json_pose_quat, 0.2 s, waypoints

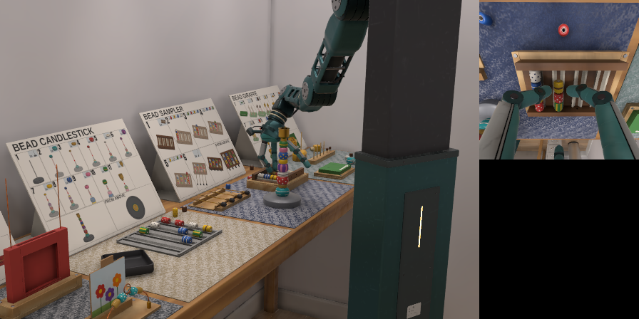R 532 -89 62, -6 -4 -100, -1 -100 4, 91, tips 0 -23 152, 20 12 153, -100 58 134. Base. Camera -1124 1095 560, 83 -52 -23, -53 -85 1
{"arm": {"position": [0.532, -0.089, 0.062], "rotation": [0.018, 0.999, -0.008, -0.028], "gripper": 0.091, "thumb": [0.000, -0.023, 0.152], "index": [0.020, 0.012, 0.153], "middle": [-0.100, 0.058, 0.134]}, "base": [0.000, 0.000, 0.000]}

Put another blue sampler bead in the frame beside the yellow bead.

{"arm": {"position": [0.530, -0.063, 0.081], "rotation": [0.017, 0.999, -0.008, -0.029], "thumb": [0.000, -0.024, 0.152], "middle": [-0.100, 0.058, 0.133]}}
